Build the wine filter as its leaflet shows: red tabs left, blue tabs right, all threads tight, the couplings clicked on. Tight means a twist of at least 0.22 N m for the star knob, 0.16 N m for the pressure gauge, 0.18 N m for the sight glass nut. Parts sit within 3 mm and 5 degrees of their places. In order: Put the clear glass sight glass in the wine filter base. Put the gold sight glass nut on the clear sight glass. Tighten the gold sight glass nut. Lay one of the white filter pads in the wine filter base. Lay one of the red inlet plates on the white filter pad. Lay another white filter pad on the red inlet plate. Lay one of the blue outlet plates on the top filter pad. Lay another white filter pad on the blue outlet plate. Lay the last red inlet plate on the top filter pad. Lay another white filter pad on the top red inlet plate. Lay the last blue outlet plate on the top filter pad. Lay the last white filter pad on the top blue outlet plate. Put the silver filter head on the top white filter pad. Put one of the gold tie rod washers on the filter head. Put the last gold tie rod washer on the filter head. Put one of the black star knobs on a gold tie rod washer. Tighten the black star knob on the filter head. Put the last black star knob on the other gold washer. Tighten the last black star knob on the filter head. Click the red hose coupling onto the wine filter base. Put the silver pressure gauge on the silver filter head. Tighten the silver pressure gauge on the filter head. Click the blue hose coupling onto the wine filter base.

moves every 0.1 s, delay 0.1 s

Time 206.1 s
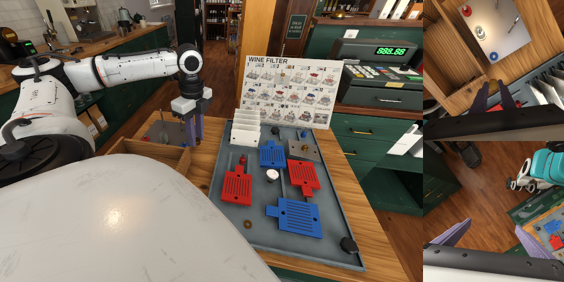C541 R621525188500600500442500581128e577492137 L485601367501600500554500584029e415538339 E554541

L449496530501463500500e480503483
L453498528501466500500e484502485
L458501524500470501500e488500489
L470506517500478501500e493500493
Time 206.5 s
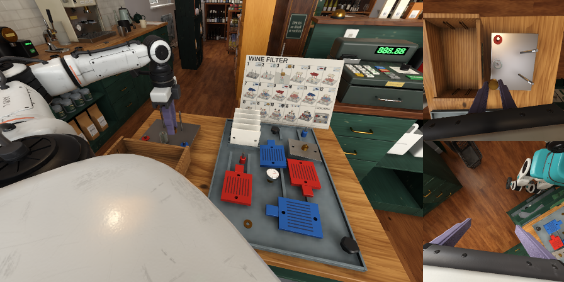C542 R621524188500600500442500581128e577492137 L463599380501600500501500600029e406538331 E554541

L482510511501486501500e495500496
L492507505e497500498
L497502501500499500500e498500499
Le500501500
